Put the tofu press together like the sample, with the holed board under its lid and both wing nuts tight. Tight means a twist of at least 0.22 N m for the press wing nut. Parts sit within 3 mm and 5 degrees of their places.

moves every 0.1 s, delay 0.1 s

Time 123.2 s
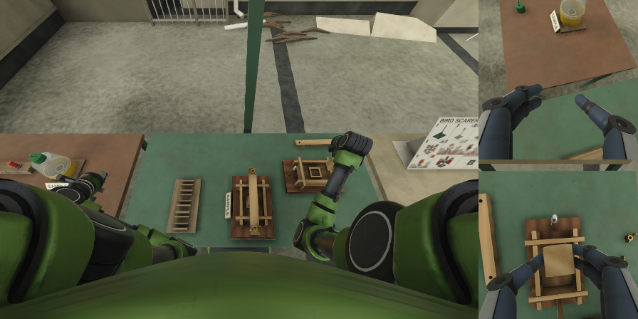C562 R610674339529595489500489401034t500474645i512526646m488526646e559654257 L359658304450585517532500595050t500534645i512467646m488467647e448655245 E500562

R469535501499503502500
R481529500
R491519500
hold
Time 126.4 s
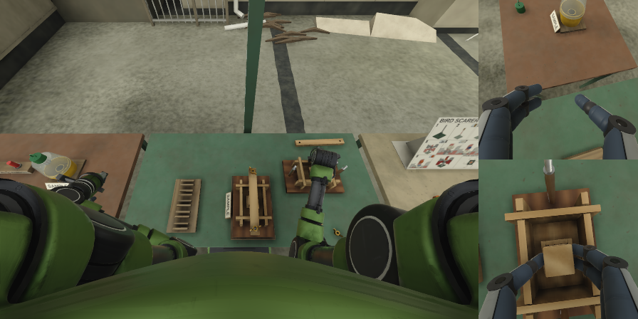C562 R599694338534594493496494400034t500474645i512526646m488526646e553655244 L359658304450585517532500595050t500534645i512467646m488467647e448655245 E500562

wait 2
R500500499t500515496i500486496m500486496
Rt500506499i500494499m500494499
Rt500499500i500501500m500501500
Rt500498500i500502500m500502500
Rt500497500i500503500m500503500
Rt500497500i500504500m500504500
Rt500495500i500505500m500504500
Ri500503500
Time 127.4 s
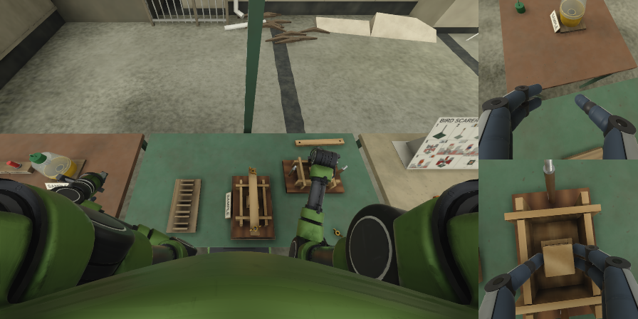C562 R599694338533594493496494400042t500470645i512530646m488530647e553655244 L359658304450585517532500595050t500534645i512467646m488467647e448655245 E500562

Ri500502500m500502500
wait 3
R501498499
R501489499
R501476500t500498500i500502500m500502500
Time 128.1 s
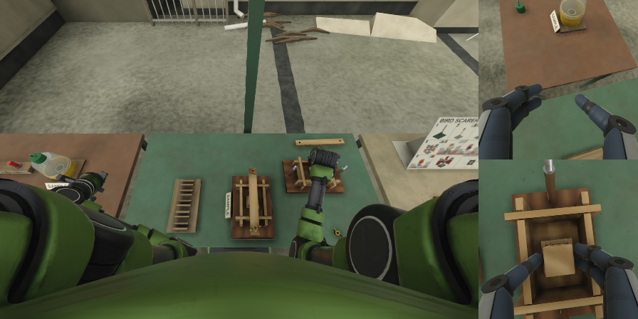C562 R599694338533594493496494400048t500467645i512532646m488532647e553655244 L359658304450585517532500595050t500534645i512467646m488467647e448655245 E500562

R506466513500499499500
R512463529
R520474548501499498500
R525489560501498497500
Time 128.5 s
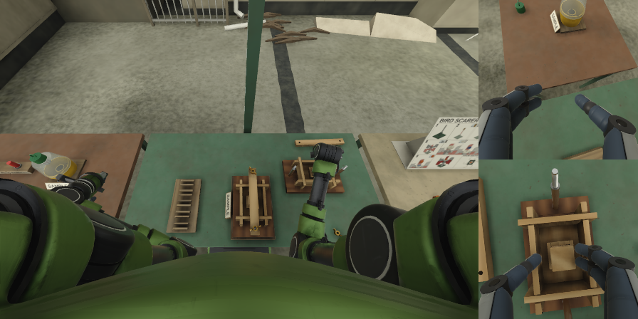C562 R600686342534594494497494400051t500465645i512533646m488533647e554655249 L359658304450585517532500595050t500534645i512467646m488467647e448655245 E500562

R528503566501498497500
R529512569501498496500
R529516569501498496500
R529519568501498496500
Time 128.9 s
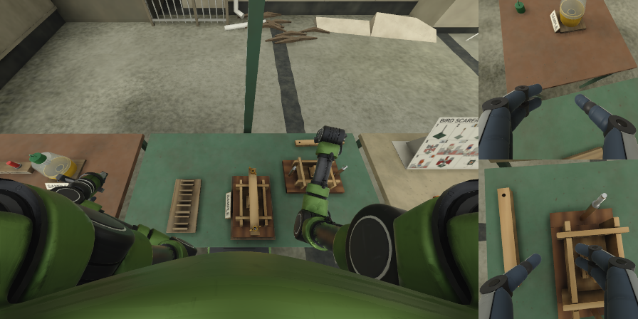C562 R609684361537593494498495400051t500465645i512534646m488534647e561652267 L359658304450585517532500595050t500534645i512467646m488467647e448655245 E500562

R528521567501498497500
R527524565502498497500
R522526555502498497500
R517527540
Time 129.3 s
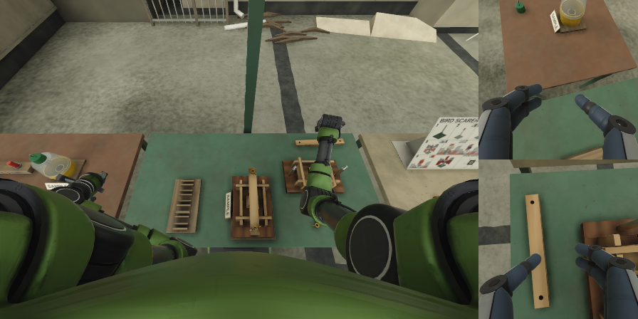C562 R618691383540591495500495400051t500465645i512534646m488534647e567644286 L359658304450585517532500595050t500534645i512467646m488467647e448655245 E500562

R510521524
hold
hold
hold
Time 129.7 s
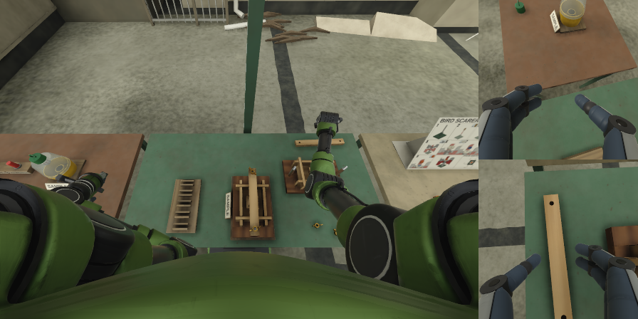C562 R623698393542591496501495400051t500465645i512534646m488534647e571638296 L359658303450585517532500595050t500534645i512467646m488467647e448655244 E500562

hold
hold
R499510499
R499519499500499500500
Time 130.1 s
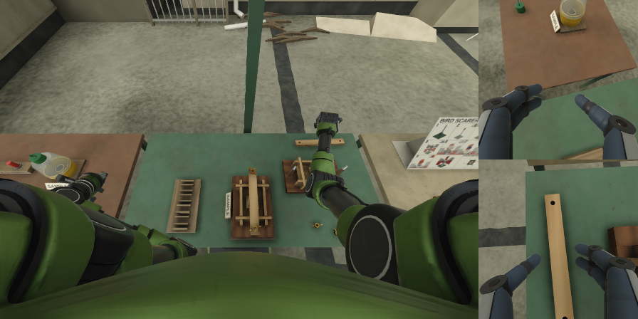C562 R623698393542591497501496400051t500465645i512534646m488534647e571638296 L359658304450585517532500595050t500534645i512467646m488467647e448655245 E500562

R499528499
R500531499
R500531499
R500528499
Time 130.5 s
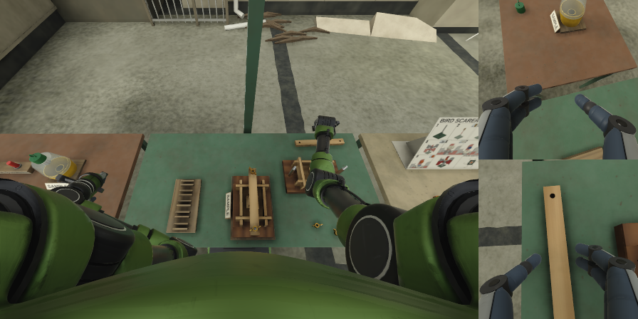C562 R623706393542591497502496400051t500465645i512534646m488534647e571637297 L359658304450585517532500595050t500534645i512467646m488467647e448655245 E500562

R499520499
R499511499
hold
hold
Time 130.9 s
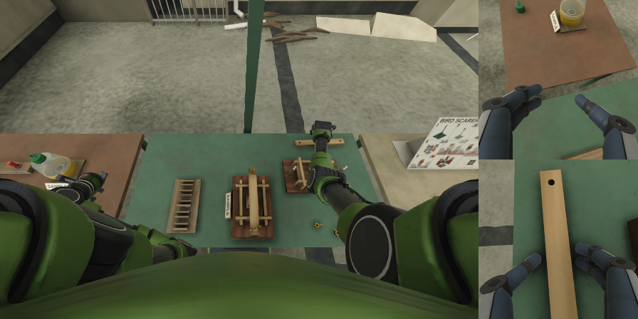C562 R623713393542591497502496400051t500465645i512534646m488534647e572635300 L359658304450585517532500595050t500534645i512467646m488467647e448655245 E500562

hold
hold
Rt500508500i500492500m500492500
Rt500512500i500488500m500488500
Rt500512500i500488500
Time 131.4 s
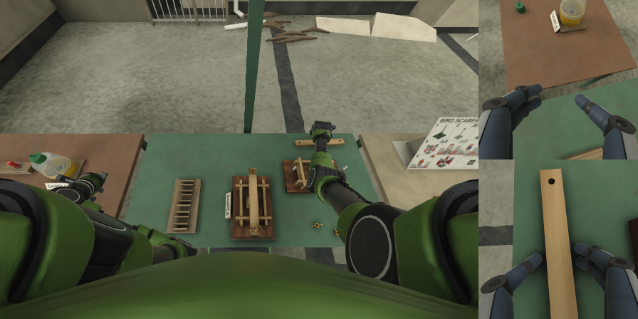C562 R623713394542591497502496400046t500468645i512531646m488533647e572635300 L359658304450585517532500595050t500534645i512467646m488467647e448655245 E500562

Rt500505500i500494500m500488500
Rt500499500i500501500m500495500
Rt500504499i500496499m500497499
Rt500514495i500489497m500491497
Rt500523492i500483495m500485495
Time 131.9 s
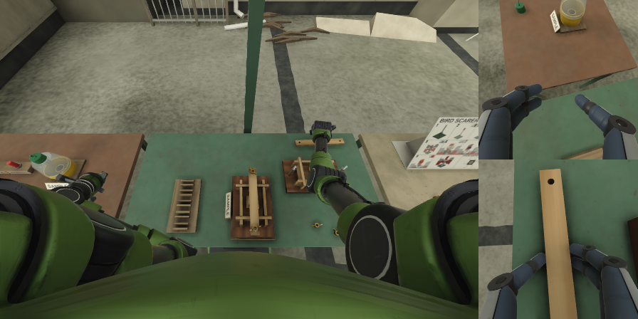C562 R623713394542591497502496400033t500475646i512525647m488525647e572635300 L359658304450585517532500595050t500534645i512467646m488467647e448655245 E500562

Rt500524490i500481494m500482494
Rt500522491
Ri500480493m500481494
hold
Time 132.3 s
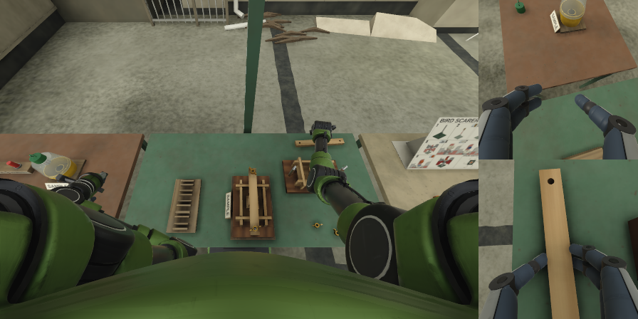C562 R623713394542591497502496400030t500478644i512525647m488525646e572635300 L359658304450585517532500595050t500534645i512467646m488467647e448655245 E500562

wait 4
R500494499
R499483497
R497469491t500519493i500482494m500483495
R492455479t500514496i500485496m500487497
R486450465500501500500t500515495i500484495m500486496
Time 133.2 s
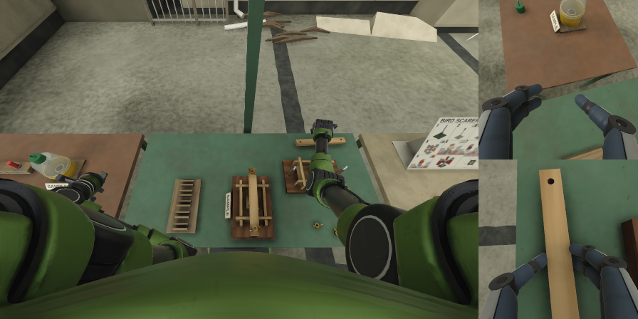C562 R622708392542591497502496400030t500477644i512525647m488525646e571637297 L359658303450585517532500595050t500534645i512467646m488467647e448655244 E500562

R481451454t500518493i500483494m500484495
R477455447500502500500t500521492i500481494m500483494
R475460442t500522491i500480493m500482494
R475464440
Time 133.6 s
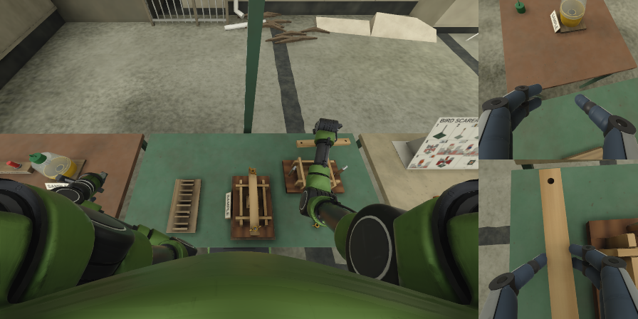C562 R616693379542591497501496400030t500477645i512524646m488524646e566646283 L359658304450585517532500595050t500534645i512467646m488467647e448655245 E500562

R475466438500502500500
R475467438
R474468437499502500500
R474471438499502500500
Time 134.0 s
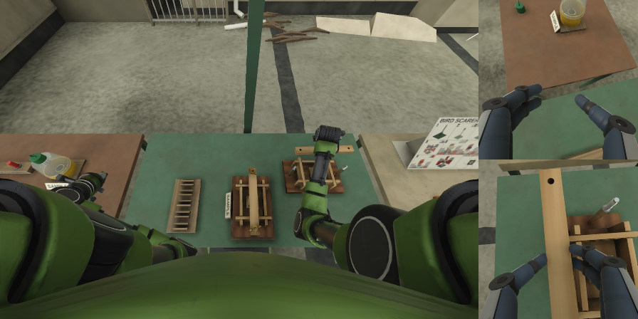C562 R608683360542591497500497400030t500477645i512524646m488524646e560652266 L359658304450585517532500595050t500534645i512467646m488467647e448655245 E500562

R474474438499502499500
R478484446
R484498460499502500500
R491507475
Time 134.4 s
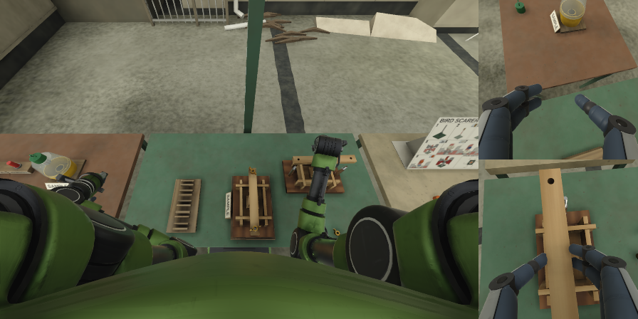C562 R600676343543590496498497400030t500477645i512524646m488524646e555655251 L359658304450585517532500595050t500534645i512467646m488467647e448655245 E500562

hold
hold
hold
R500500499
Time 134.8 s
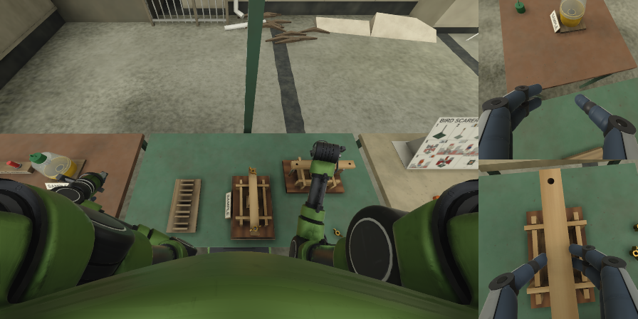C562 R598678338542591495497496400030t500477645i512524646m488524646e553655245 L359658304450585517532500595050t500534645i512467646m488467647e448655245 E500562

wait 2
R500501499
R500503499
R501505500499501500500
R501505499
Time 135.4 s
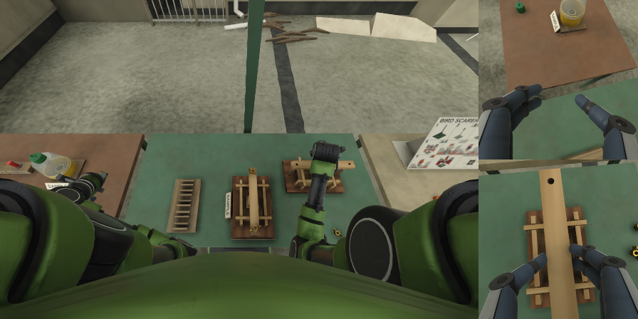C562 R598678338542591495497496400030t500477645i512524646m488524646e553655245 L359658304450585517532500595050t500534645i512467646m488467647e448655245 E500562

R500506499
R500506499
R500506499
R500506499
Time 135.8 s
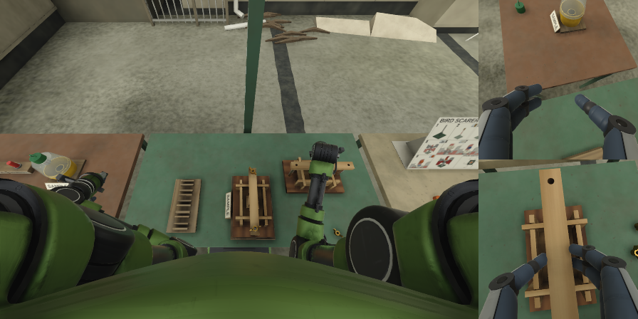C562 R599680338542590494496495400030t500477645i512524646m488524646e553655245 L359658304450585517532500595050t500534645i512467646m488467647e448655245 E500562

R500507499
R500507499
R500507499
R500506499
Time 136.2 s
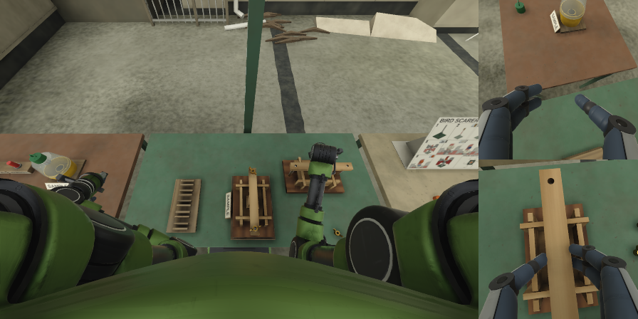C562 R599683338542590494496495400030t500477645i512524646m488524646e553655244 L359658304450585517532500595050t500534645i512467646m488467647e448655245 E500562

R500506498
R500506499
R500507499
R500507499
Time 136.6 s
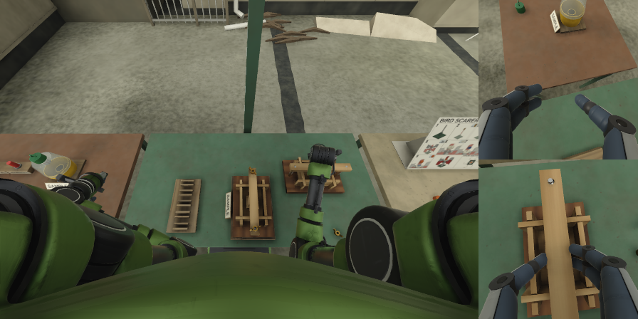C562 R599685338542590494496495400030t500477645i512524646m488524646e553655244 L359658304450585517532500595050t500534645i512467646m488467647e448655245 E500562

R500505499t500521492m500481494
hold
R500499499
hold
hold
